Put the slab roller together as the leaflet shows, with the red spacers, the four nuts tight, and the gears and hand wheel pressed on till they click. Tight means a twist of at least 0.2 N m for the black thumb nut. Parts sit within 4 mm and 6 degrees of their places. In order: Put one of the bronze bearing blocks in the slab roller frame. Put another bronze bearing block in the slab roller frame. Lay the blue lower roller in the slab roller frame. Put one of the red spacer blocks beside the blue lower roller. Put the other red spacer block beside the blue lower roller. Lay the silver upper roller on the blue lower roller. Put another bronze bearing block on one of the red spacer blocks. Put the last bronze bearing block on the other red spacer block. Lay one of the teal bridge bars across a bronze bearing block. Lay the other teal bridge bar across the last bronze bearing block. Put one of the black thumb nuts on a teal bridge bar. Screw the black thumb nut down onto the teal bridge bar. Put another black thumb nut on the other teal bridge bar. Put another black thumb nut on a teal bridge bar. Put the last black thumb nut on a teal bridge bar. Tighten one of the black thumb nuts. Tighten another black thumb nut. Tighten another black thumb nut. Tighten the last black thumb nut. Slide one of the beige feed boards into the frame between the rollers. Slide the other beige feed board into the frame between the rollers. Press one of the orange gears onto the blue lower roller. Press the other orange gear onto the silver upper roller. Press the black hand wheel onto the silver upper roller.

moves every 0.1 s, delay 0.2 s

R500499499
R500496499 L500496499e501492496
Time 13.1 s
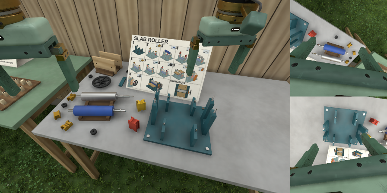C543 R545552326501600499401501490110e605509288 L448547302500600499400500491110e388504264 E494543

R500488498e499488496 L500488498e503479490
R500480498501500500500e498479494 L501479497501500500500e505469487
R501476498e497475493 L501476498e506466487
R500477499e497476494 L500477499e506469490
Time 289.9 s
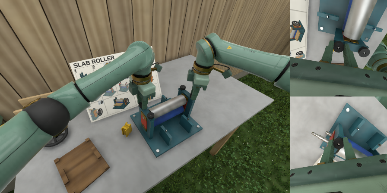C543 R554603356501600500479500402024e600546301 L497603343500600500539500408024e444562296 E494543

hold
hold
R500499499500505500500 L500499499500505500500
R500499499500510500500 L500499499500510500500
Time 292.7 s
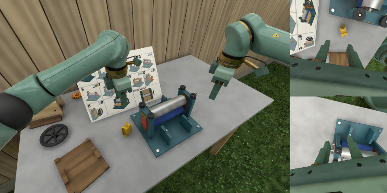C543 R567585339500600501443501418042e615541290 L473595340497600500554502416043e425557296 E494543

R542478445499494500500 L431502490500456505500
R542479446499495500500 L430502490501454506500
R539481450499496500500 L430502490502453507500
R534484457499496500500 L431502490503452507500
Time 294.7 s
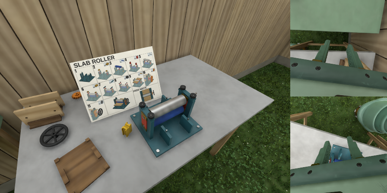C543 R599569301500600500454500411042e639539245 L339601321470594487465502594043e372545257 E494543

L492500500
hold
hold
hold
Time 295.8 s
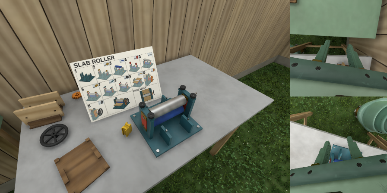C543 R599569301500600500454500411042e638539245 L335601321468594487464501593043e372546259 E494543

B501499500
B503497500
B507494500
B511491500
B514488500
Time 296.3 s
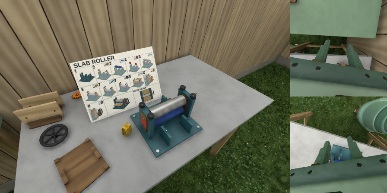C543 R599569301500600501454500411042e639539246 L335601321468594487464501593043e373546260 E494543

L500500500 B517485500
B521482500
B524479500
B526477500
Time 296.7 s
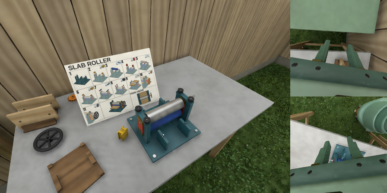C543 R599569301500600501454500411042e640539246 L334602321468594487464501593043e373546260 E494543

B527476500
B529475500
B530474500
B530473501
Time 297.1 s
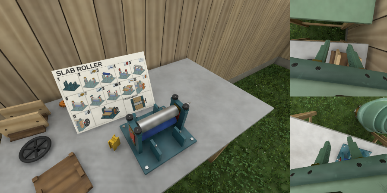C543 R599569301500600500454500411042e638539245 L334602321468594487464501593043e372546259 E494543

B530473501
B530474500
B529475500
B527477500
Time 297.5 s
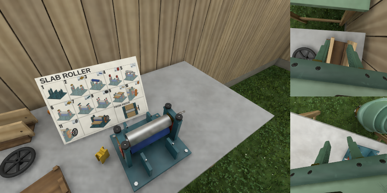C543 R599569301500600500454500411042e640539247 L334601321468594487464501593043e373546260 E494543

B525478500
B523480500
B520482500
B517485500
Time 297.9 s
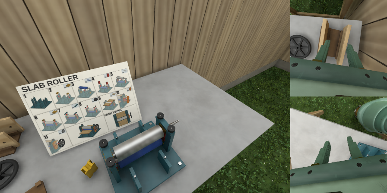C543 R599569301500600500454500411042e639539246 L334602321468594487464501593043e373546260 E494543

B514488500
B510492500
B506495500
hold
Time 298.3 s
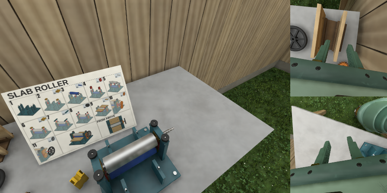C543 R599569301499600500454500411042e638539245 L334601320468594487464501593043e372546258 E494543

hold
L499501499500500500493
L496512497
L492524495
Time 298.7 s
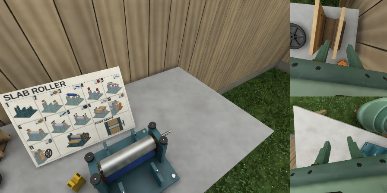C543 R599569301500600500454500411042e638539245 L334601321468594487464501593043e372546259 E494543

L488532494
L488534494501500500500
L490530495
L492523496
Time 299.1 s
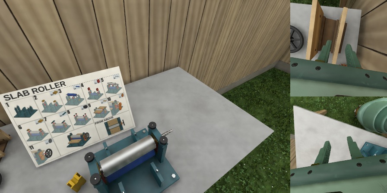C543 R599569301500600500454500411042e638539245 L331610319468594486464501593036e373549259 E494543

L495512498
hold
hold
hold
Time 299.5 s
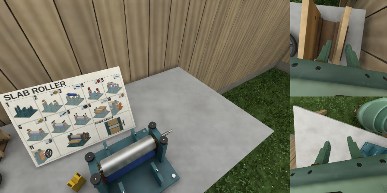C543 R599569301500600500454500411042e639539245 L328620317468594487464501593036e374553260 E494543

R500500500500500500504 L500500500500500500464
hold
hold
R500499499
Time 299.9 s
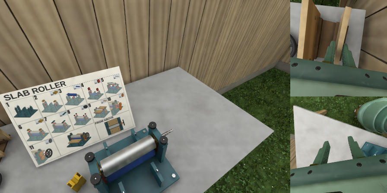C543 R599569301500600500454500411046e638539245 L328620318468594487464501593011e374553260 E494543

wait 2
L501493499
L501481499
L500469499
L501460500
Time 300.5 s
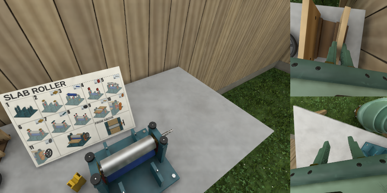C543 R599569301500600500454500411046e639539245 L328618317468594487464501593011e374553259 E494543

L502456500501499499500
L504454500502499497500
L507454500503498496500
L510454500503498495500e498481496
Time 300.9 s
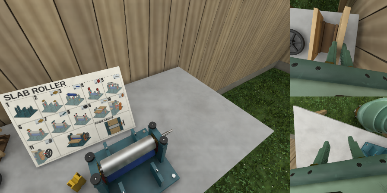C543 R599569301500600500454500411046e639539245 L329600317470595489464500593011e371546256 E494543

L513455501503498495500e499481497
L516456501503498495500e499481499
L519457501503498494500
L523458501503499494500
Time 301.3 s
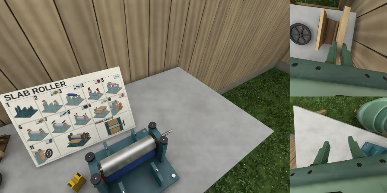C543 R599569301500600500454500411046e639539245 L334581318477597493461498592011e370538254 E494543

L527460501504499494500
L531463501504498493500
L535467501504497493500
R500499500 L538471502504498493500
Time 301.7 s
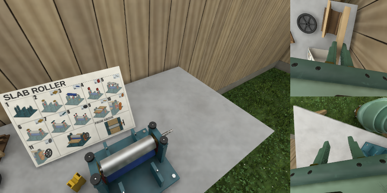C543 R599569301500600500454500411046e638539245 L343567318484599497459496591011e370533253 E494543

L541475501504498493500
L544478501504498492500
L546482502503498492500
L547485502503498492500
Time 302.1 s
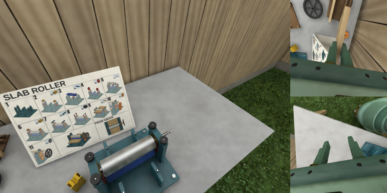C543 R599569301500600500454500411046e638539245 L359555319493600503456494590011e370528251 E494543

L548489502504498492500
L549492502504498491500
R495497501 L549495502504498491500
R485494506500499501500 L550497502504498491500
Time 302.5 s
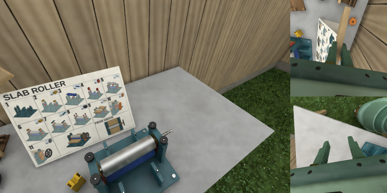C543 R599568301500600500454500411046e638539245 L380550320504600509452494588011e370525250 E494543

R470491512498495503500 L550500502504498492500
R456487518497490505500 L549502502504498492500
R445484522496486507500 L549504502503498491500
R439482524495483510500 L548506502503498491500
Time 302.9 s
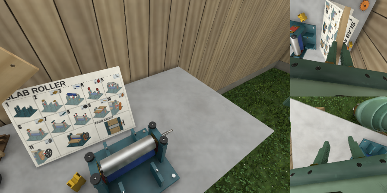C543 R590566304497600499458497409046e637537252 L398549321513598514449494586011e370525250 E494543

R437482525495480512500 L548507502503498492500
R436482525496479514500e465491551 L548508502503498492500
R436482524497478515500 L549509502504498492500
R435482524497477516500 L548510501504499492500
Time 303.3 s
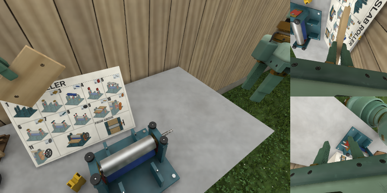C543 R562558316483598488487485402046e623532280 L420553322524595520446496584011e371527254 E494543

R435483524498477517500 L547513501503499492500
R435482525499478519500 L547513502502499493500
R435482525501479519500 L546514501502499493500
R435483524501481519500 L546515500503499493500
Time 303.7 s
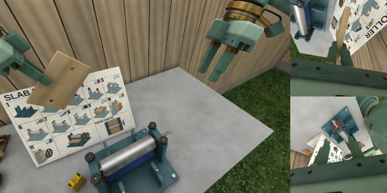C543 R535551326467591475523482404046e604531297 L439558323532592524444498583011e374529259 E494543

R435485524502483518500 L545517500503499494500
R435486523503485517500 L544518501502499494500e513506520
R441489520503488514500 L538517501501499495500e513504518
R450493516503491511500 L527513500
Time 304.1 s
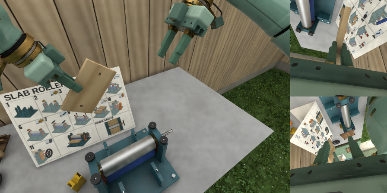C543 R511546335454582466548490413046e587530306 L455564323538588528442499582011e377531265 E494543

R463496510502495507500 L518509499
R476501505 L513508499
R487502503501500501500 L510506499
hold
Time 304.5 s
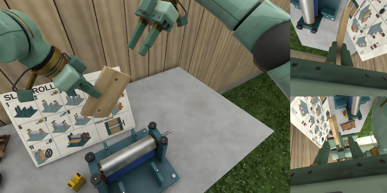C543 R492543340448577462558499419046e566527310 L465570324540587528442501581011e382533271 E494543

hold
hold
L500499500
hold
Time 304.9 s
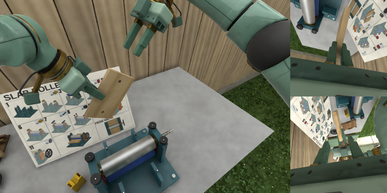C543 R490544341448577462558500419046e563527310 L467571324541587528442501581011e383533273 E494543

hold
hold
R501499499
hold
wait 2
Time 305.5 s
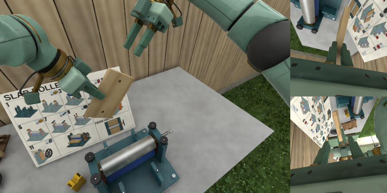C543 R490544341448577462558500419046e563527310 L467571324541587528442501581011e383533273 E494543

R495508496 L500499499
R490516492
R487522490500499500500
R486522490
R486523489499499500500
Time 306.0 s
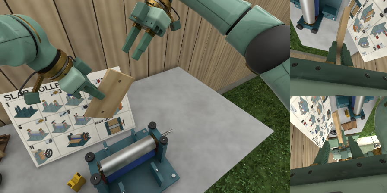C543 R488547339448577462558500419046e563530310 L467571324541587528442501581011e383533273 E494543

R486521489
R488518490
R491514492
R495508495
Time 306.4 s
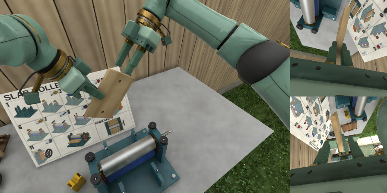C543 R483557335449577461559499419046e563537311 L467571324541587528442501581011e383533273 E494543

hold
hold
hold
R500499500500500500460
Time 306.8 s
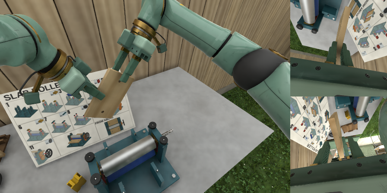C543 R480561333449576461559499419046e562540311 L467571324541587528442501581011e383533273 E494543

R500499500500500500460
R500499499500500500468
hold
hold
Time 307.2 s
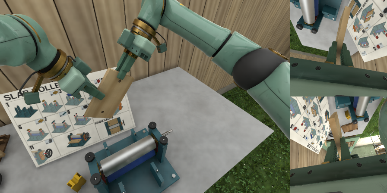C543 R480561333449576461559499419011e562540311 L467571324541587529442501581011e383533273 E494543

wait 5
L500500499501500500535
hold
R500499499500500500500 L500499500500500500500
hold
L498494497
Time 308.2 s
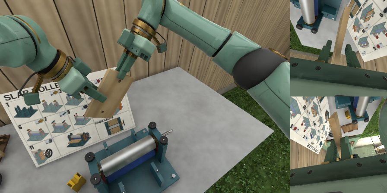C543 R480561333449577461559499419011e562540311 L467571324541587529442500581046e382533272 E494543

L493484494
L488473490
L484466488
L473471482499500502500
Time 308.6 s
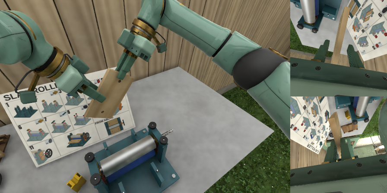C543 R480561333449577461559499419011e562540311 L465568323541587529441500581046e381532271 E494543

L459483475497500505500
R501506499497503500500 L448496470494500507500
R504518498493507501500 L443505467492500510500
R507531498484514501500 L442510467491500512500
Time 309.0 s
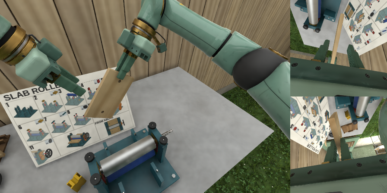C543 R480561333449577461559499419011e562541311 L452557314537589527441500581046e373528257 E494543

R509539498473522502500 L443511467491500513500
R508541498466526501500 L442512466491500513500
R507540498462526500500e513555485 L441513466491500513500
R507537498459524499500 L441514466490500513500
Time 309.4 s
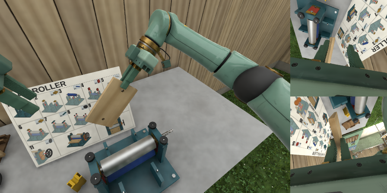C543 R482572332440567456542481412011e568553310 L431560302525595518441500581046e367529245 E494543

R507537497457521499500 L442514466491500512500
R508536497456518499500 L447513469492500511500
R508537496455515498500 L454511473494500509500
R508538495456511498500 L465508479496500506500
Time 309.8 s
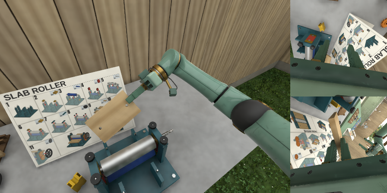C543 R485588331424540449512432428011e572574303 L407565289509599507442500581046e363535229 E494543

R507539494459508498500 L476505486497500503500
R507535493468505499500 L487503492
R505527493481502499500
R503516495492500500500 L499500499
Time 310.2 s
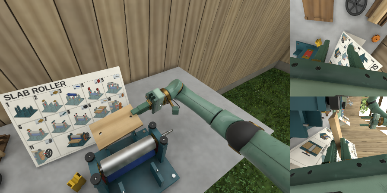C543 R489606329415506448500401488011e569588295 L391569280501600501442500581046e363539217 E494543

R501506498497500500500
R501501499
hold
hold
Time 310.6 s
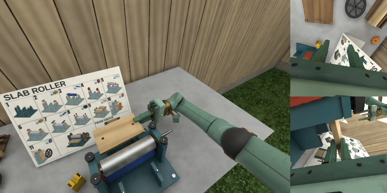C543 R490612328414500449500400500011e567590294 L391569279501600500442500581046e363539217 E494543

E508508
E530530
E556556
E571571
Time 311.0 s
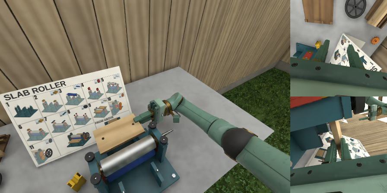C544 R490612328414500449500400500011e568590294 L391569280500600500442500582046e363539218 E495543

E563563
hold
hold
hold
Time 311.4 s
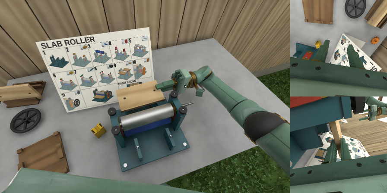C559 R517606330403500474500400500011e583584277 L409564311500600500466500594046e365534259 E510559

hold
hold
hold
hold
R500505494
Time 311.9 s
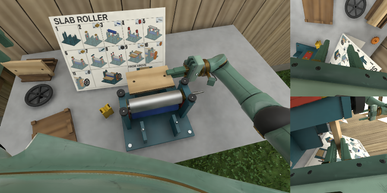C561 R521605330402500478500400500011e585583274 L412563315500600500470500595046e366533265 E512561

R501511489
R502514488499500500500
R501513491
R500508495
hold
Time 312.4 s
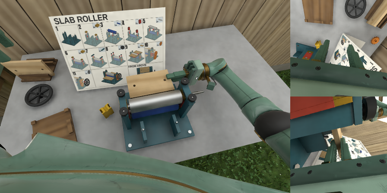C561 R521610327402500478500400501011e586586271 L412563315500600500470500595046e366533265 E512561

hold
hold
R501500500
R501502499500501501500
R500504499
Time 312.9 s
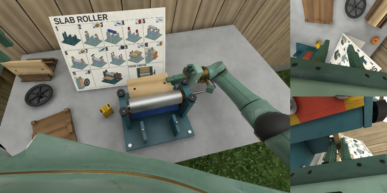C561 R522612326402500478499400501011e586586271 L412563315500600500470500595046e366533265 E512561

R500505499500501500500
R500505500
R500505499
R500504500
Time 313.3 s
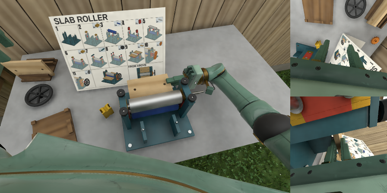C561 R522613326402500479499400501011e586587271 L412563315500600500470500595046e366533265 E512561

R500504500
R500503500
hold
hold
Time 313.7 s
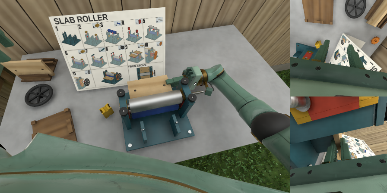C561 R522615326402500479500400501011e584587272 L412563315500600500470500595046e366533265 E512561

R500501499499500499525 L489504508500500500490
R502501500 L477510518500502500500
R514500503500500500500 L464517528500504500500
R526498505 L456522535501506501500
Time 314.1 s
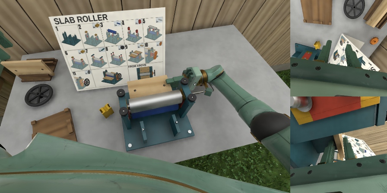C561 R522616326402500479500400502036e584587272 L407565318501600500471500596036e366534264 E512561

R533490504501500499500 L451526539501508501500
R533481500502500497500 L449528540501509501500
R531473492505500493500 L449529540501509501500
R530471484507499489500e545495472 L451531539502508501500
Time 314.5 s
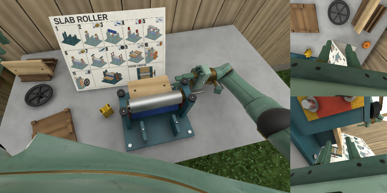C561 R532613327402501479499400500036e587584273 L391574331501600499479501598036e366534265 E512561

R531472479509499486500 L455532535502507501500
R531475477510499484500 L461531530502506501500e509498523
R532477476510498483500 L474526520502504501500e507499517
R533478475511497482500 L486519511e503498509
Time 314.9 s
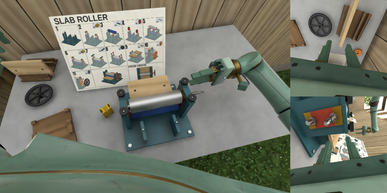C561 R547601320405524480479403488036e609579260 L370589348501600499491501600036e370534277 E512561

R535479474512496481500 L494510504e502502503
R535479474512495480500 Le500502500
R535481474511495479500
R536481473511494479500
